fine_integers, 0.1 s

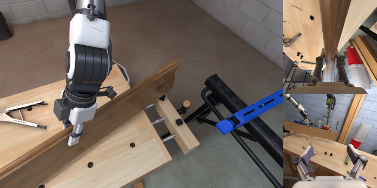R 605 -350 1149, 60 79 -7, 78 -57 25, 96. L 760 294 961, 34 -28 -90, 65 76 0, 20. Camera 905 483 1388, -59 -6 -80, -16 99 5
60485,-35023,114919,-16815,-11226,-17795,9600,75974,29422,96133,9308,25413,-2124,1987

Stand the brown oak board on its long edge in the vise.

60369,-35043,114971,-16815,-11234,-17813,9600,74193,32722,96649,7269,25987,-1771,0
